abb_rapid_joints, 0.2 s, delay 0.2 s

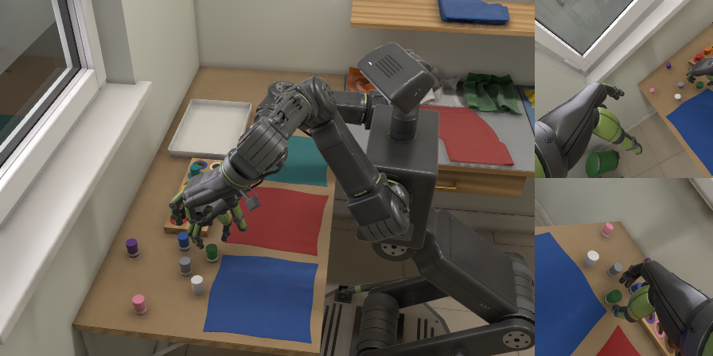R joints 99 -10 -94 81 -115 69 -112, 451 214 75, 1 1 -100, 87 50 1, 46, tips 15 17 125, 24 78 125, 7 77 126, -10 41 66, -21 39 60. L joints 146 -5 86 82 -109 -98 -79, 349 476 392, 0 0 -100, -100 0 0, 96, tips 15 12 123, 23 -106 124, 6 -106 125, -10 -40 66, -22 -39 60. Torso joints 222. Base. Camera 52 1250 1141, 19 -76 -62, -97 -23 -1
T_ROB_R: MoveAbsJ [98.8,-9.7,-93.8,81.0,-115.1,69.0,-112.1], vmax, fine, tool0;
T_ROB_R: g_MoveTo 45.7;
T_ROB_R: Set_thumb [14.8,16.5,124.6];
T_ROB_R: Set_index [23.9,77.5,125.4];
T_ROB_R: Set_middle [6.7,76.9,125.5];
T_ROB_R: Set_ring [-10.0,40.5,66.4];
T_ROB_R: Set_little [-21.5,38.8,59.5];
T_ROB_L: MoveAbsJ [146.5,-5.5,85.8,82.4,-108.7,-98.2,-79.0], vmax, fine, tool0;
T_ROB_L: g_MoveTo 96.0;
T_ROB_L: Set_thumb [15.1,12.3,123.0];
T_ROB_L: Set_index [23.2,-105.5,124.3];
T_ROB_L: Set_middle [6.2,-106.2,125.3];
T_ROB_L: Set_ring [-10.3,-39.8,66.3];
T_ROB_L: Set_little [-21.6,-38.9,59.8];
Set_torso [222.2];
Set_base [0.0,0.0,0.0];

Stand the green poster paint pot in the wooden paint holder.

T_ROB_R: MoveAbsJ [93.8,-10.0,-93.4,80.0,-119.9,69.2,-112.6], vmax, fine, tool0;
T_ROB_R: g_MoveTo 45.8;
T_ROB_R: Set_thumb [14.9,16.3,124.7];
T_ROB_R: Set_index [23.9,77.6,125.4];
T_ROB_R: Set_ring [-10.1,40.7,66.5];
T_ROB_R: Set_little [-21.3,38.8,59.6];
T_ROB_L: MoveAbsJ [146.5,-5.5,85.8,82.5,-108.7,-98.2,-79.1], vmax, fine, tool0;
T_ROB_L: Set_thumb [15.1,12.0,123.1];
T_ROB_L: Set_index [23.1,-105.7,124.2];
T_ROB_L: Set_ring [-10.4,-39.9,66.3];
T_ROB_L: Set_little [-21.3,-38.9,59.6];
Set_base [0.1,-0.1,0.0];
